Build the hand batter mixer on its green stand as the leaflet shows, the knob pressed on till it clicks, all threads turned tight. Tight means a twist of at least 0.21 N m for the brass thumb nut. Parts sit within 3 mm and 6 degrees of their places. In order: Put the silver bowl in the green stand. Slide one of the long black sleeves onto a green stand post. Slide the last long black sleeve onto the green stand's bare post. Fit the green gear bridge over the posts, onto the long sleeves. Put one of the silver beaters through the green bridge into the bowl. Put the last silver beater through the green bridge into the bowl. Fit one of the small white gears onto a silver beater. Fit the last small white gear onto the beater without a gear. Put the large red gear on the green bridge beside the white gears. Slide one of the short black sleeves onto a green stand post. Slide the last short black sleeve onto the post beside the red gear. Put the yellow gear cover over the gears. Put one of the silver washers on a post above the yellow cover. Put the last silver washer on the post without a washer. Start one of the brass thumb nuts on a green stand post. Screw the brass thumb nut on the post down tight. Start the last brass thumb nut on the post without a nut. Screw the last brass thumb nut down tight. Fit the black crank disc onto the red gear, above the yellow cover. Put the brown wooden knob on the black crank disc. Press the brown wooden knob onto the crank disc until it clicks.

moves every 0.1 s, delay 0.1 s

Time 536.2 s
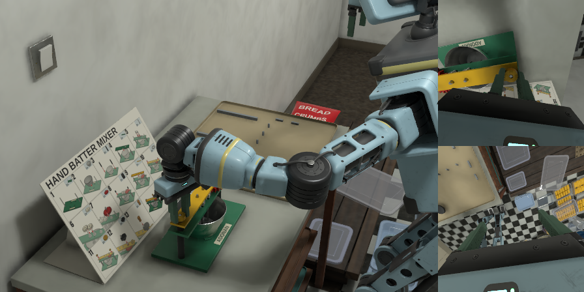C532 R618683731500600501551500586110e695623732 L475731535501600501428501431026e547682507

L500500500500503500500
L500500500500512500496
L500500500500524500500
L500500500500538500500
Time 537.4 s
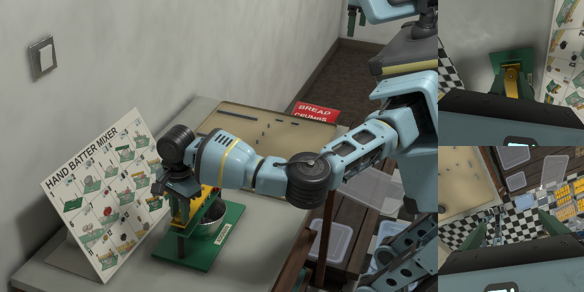C532 R618683731500600501551500586110e695623732 L475731535501600500427500568026e547682507

L500500500501553501500
L500500500501553501500
L500500500501553501500
L500500500501553500500
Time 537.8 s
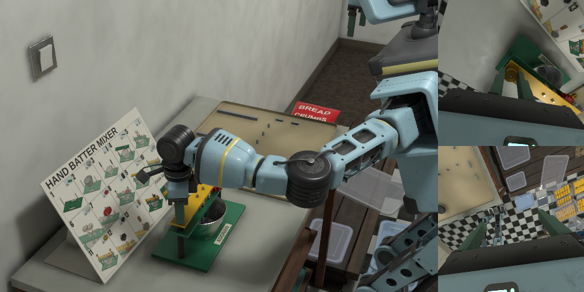C532 R618683731500600501551500586110e695623732 L475731535501600500496500600026e547681507

L500500500501553500500
L500500500501553500500
L500500500501553500500
L500500500501553500500
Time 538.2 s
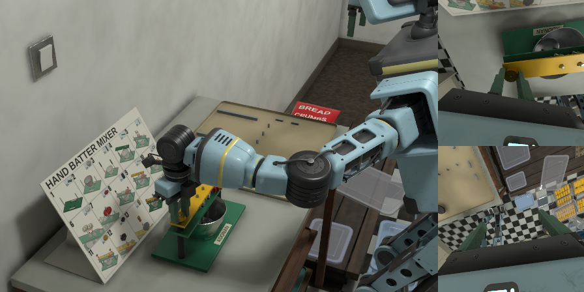C532 R618683731500600501551500586110e695623732 L475731535501600500575499566026e547681507

L500499500501552500500
L500499500501553500500
L500499500501553500500
L500499500501553501500
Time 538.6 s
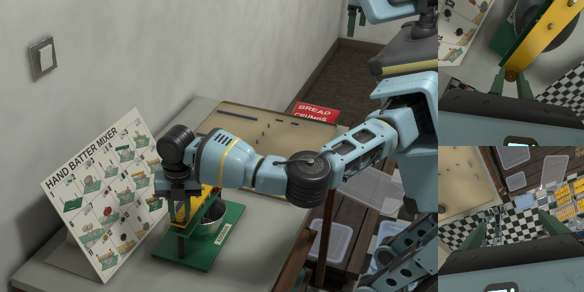C532 R618683731500600501551500586110e695623732 L475731535501600500600499504026e547681507

L500499500501553501500e499495499
L500499500501553500500
L500499500501552500500
L500499500501552500500
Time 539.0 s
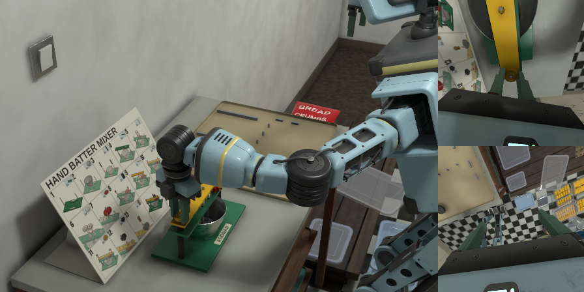C532 R618683731500600501551500586110e695623732 L475731535501600500573499432026e547680507

L500499500501551501500
L500499500501541501500
L500499500500529500500
L500499500500515500500
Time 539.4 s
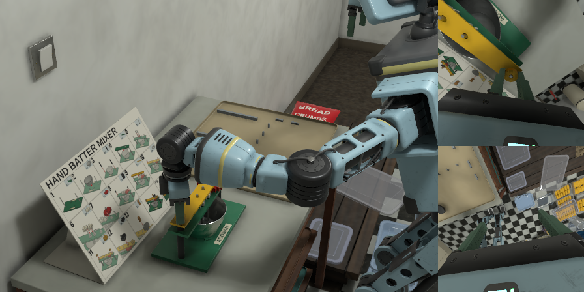C532 R618683731500600501551500586110e695623732 L475731535501600500506500400026e547680507

hold
hold
L500499500500500500500
L500499500500500500510
L500499500500500500508
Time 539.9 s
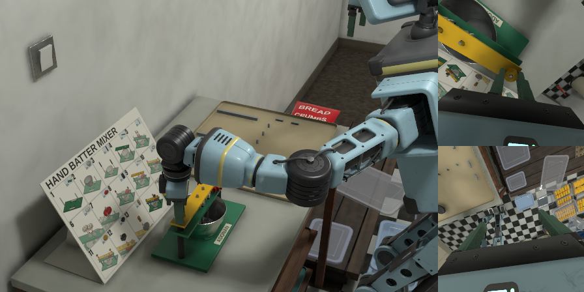C532 R618683731500600501551500586110e695623732 L475731535501600500498500400026e547680507

hold
hold
hold
L500501500500493500500
L500500500500483500500
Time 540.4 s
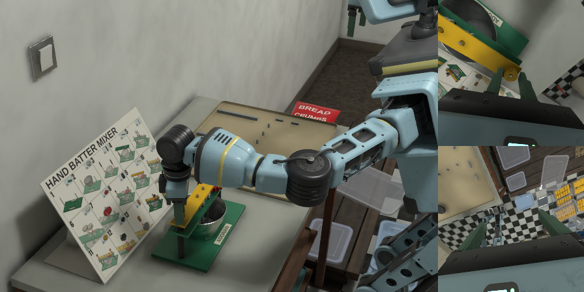C532 R618683731500600501551500586110e695623732 L475731535501600500498500400034e547680507

L500500500500469500500
L500500500499457500500
L500500500499450499500
L500500500500447499500
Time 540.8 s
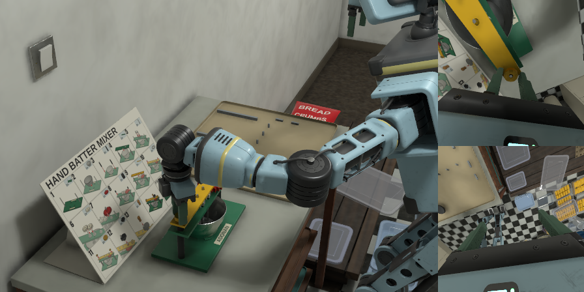C532 R618683731500600501551500586110e695623732 L475731535501600500540500408034e547680507

L500500500499447500500
L500500500499447500500
L500500500499447500500
L500500500500447500500
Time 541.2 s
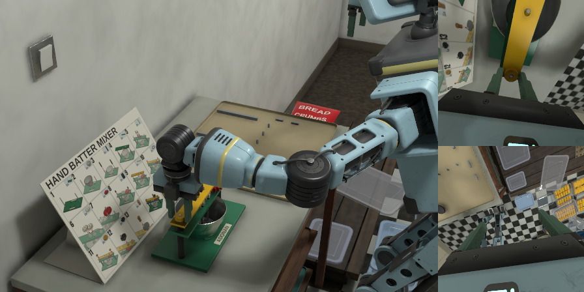C532 R618683731500600501551500586110e695623732 L475731535501600500596499472034e547681507

L500500500500448500500e500497499
L500500499499447499500
L500500500499447500500
L500500501500448500500
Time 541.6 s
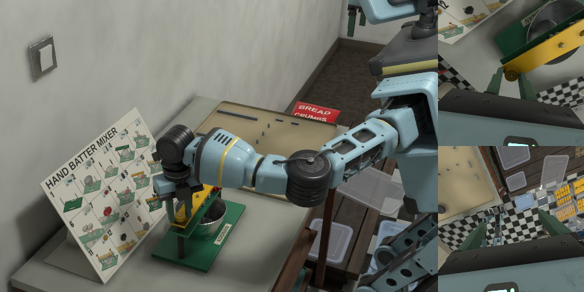C532 R618683731500600501551500586110e695623732 L475731534501600500587499549034e547680507

L500500500500448500500
L500500499499447499500
L500500500499447499500
L500500500499447500500
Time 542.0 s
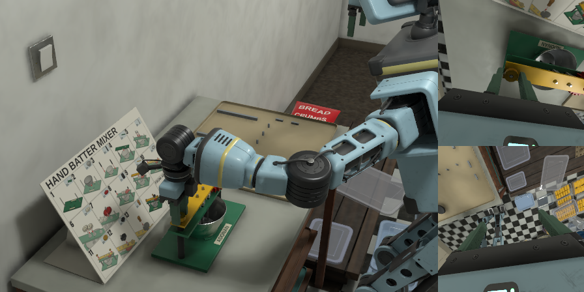C532 R618683731500600501551500586110e695623732 L475731535501600500528499596034e547681507

L500500500499447500500
L500500500500447500500
L500500500500447500500
L500500500499448499500
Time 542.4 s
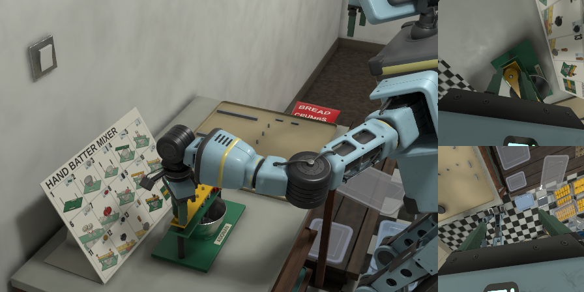C532 R618683731500600501551500586110e695623732 L475731535501600500460500592034e547681507

L500500500499448499500e500496500
L500500500499447500500
L500499500500447500500
L501500500500447499500
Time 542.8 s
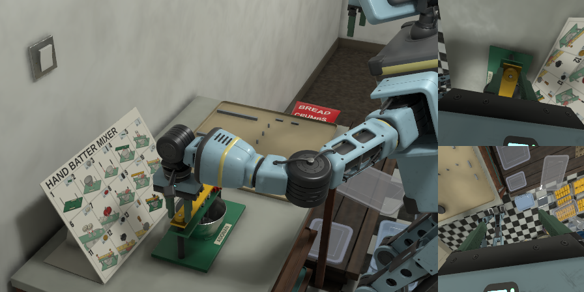C532 R618683731500600501551500586110e695623732 L475731535501600500407501537034e547681507

L500501500499447499500
L500500500499447500500
L500500500499454500500
L500500500500465500500
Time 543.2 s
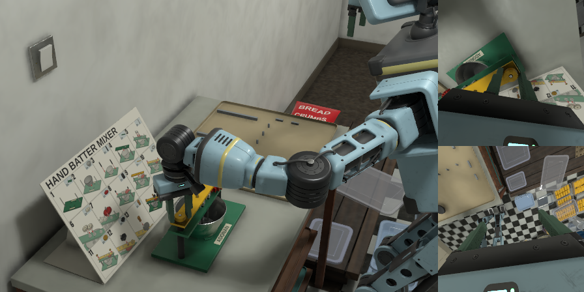C532 R618683731500600501551500586110e695623732 L475731535501600500412501452034e547681507

L500501501500479500500
L500501500500491500500
hold
hold
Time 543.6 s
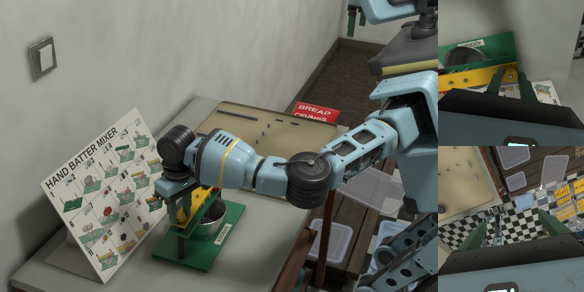C532 R618683731500600501551500586110e695623732 L475731535501600500428501431034e547682507

L500500500500500500489
hold
hold
hold
L500500500500503500496
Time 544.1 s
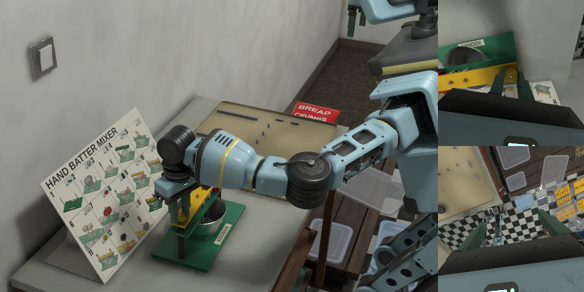C532 R618683731500600501551500586110e695623732 L475731535501600500428501431026e547682507

L500500500500512500500
L500500500500524500500
L500500500501538500500
L500500500501548500500
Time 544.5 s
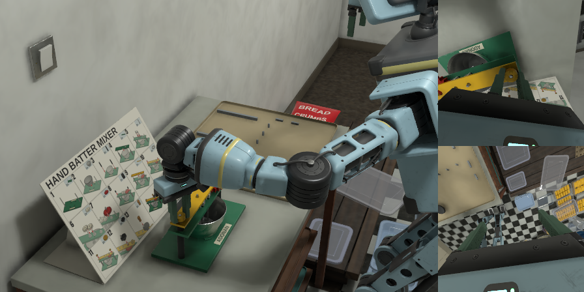C532 R618683731500600501551500586110e695623732 L475731535501600500417501445026e547682507

L500500500501552500500
L500500500501553500500
L500500500501553501500
L500500500501553501500
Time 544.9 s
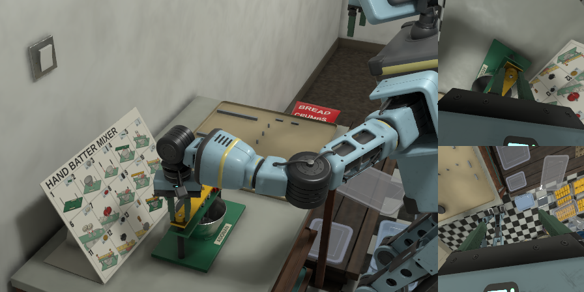C532 R618683731500600501551500586110e695623732 L475731535501600500401501516026e547682507

L500500500500552501500
L500500500500553500500
L500500500501553500500
L500499500501553500500
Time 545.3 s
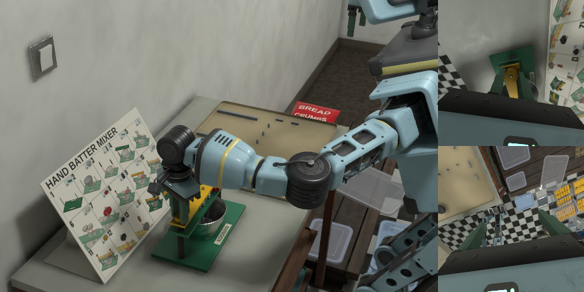C532 R618683731500600501551500586110e695623732 L475731535501600500442501581026e547682507

L500499500501553501500
L500499500501553501500e501496498
L500499500501553501500
L500499500501553500500
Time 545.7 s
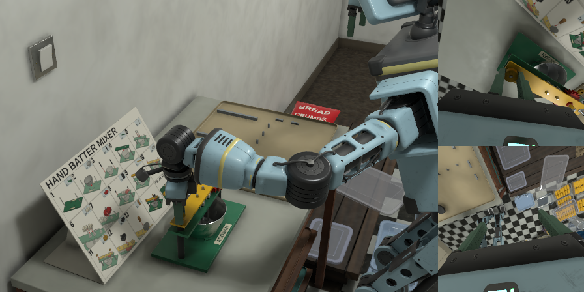C532 R618683731500600501551500586110e695623732 L475731535501600500516500599026e547681507

L500499500501553500500
L500499500501552500500
L500499500501553500500
L500499500501553500500
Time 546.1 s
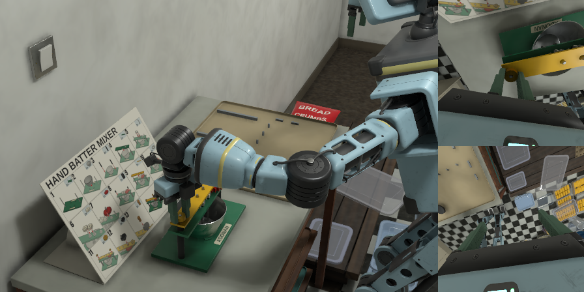C532 R618683731500600501551500586110e695623732 L475731535501600500581499559026e547681507

L500499500501553500500
L500499500501553501500
L500499500501553501500
L500499500501552500500
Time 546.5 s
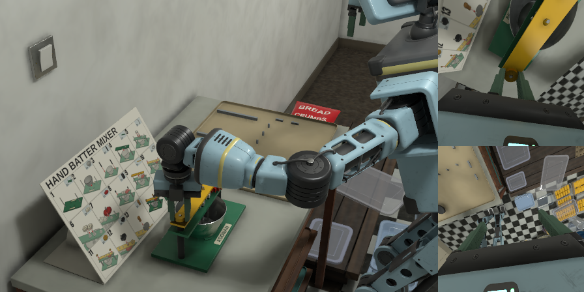C532 R618683731500600501551500586110e695623732 L475731535501600500599499484026e547681507

L500499500500552500500
L500499500501553500500e500496500
L500499500501553500500
L500499500501550501500
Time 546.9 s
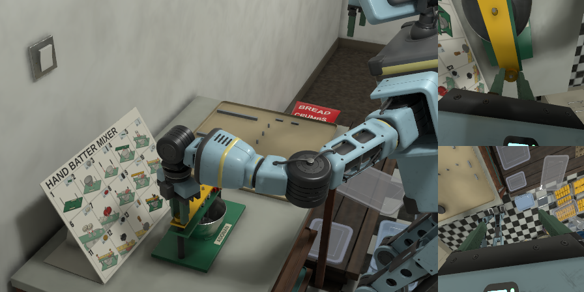C532 R618683731500600501551500586110e695623732 L475731535501600500559500419026e547680507

L500499500500541501500
L500499500500529501500
L500499500500515500500
L500499500500505500500
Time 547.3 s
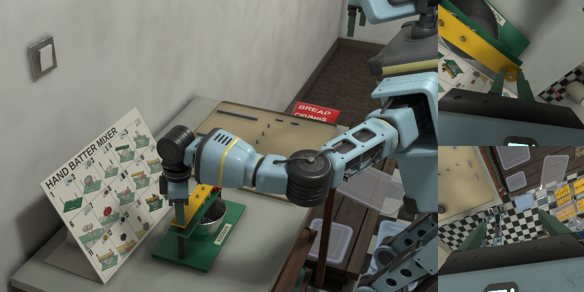C532 R618683731500600501551500586110e695623732 L475731535501600500502500400026e547680507

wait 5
L500498500
hold
hold
L500498500500500500510
L500498500500500500508
